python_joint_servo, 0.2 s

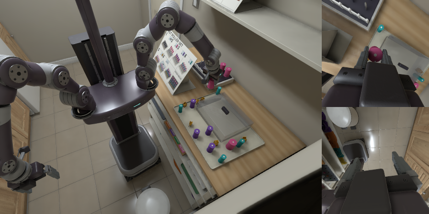R joints 43 16 17 108 0 40 -43, 322 -432 142, 0 0 -100, 0 -100 0, 94. L joints 51 2 28 106 -34 33 79, 251 529 185, -8 39 -92, 98 21 1, 39. Torso joints 718. Base. Camera 705 -101 840, -53 31 -79, 51 86 0
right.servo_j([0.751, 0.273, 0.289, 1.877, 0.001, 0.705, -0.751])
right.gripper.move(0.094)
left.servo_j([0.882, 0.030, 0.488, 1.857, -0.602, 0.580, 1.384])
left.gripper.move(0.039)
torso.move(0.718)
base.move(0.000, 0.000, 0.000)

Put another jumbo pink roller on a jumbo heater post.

right.servo_j([0.750, 0.272, 0.290, 1.878, -0.001, 0.704, -0.749])
left.servo_j([1.052, 0.084, 0.451, 1.828, -0.558, 0.502, 1.138])
left.gripper.move(0.029)
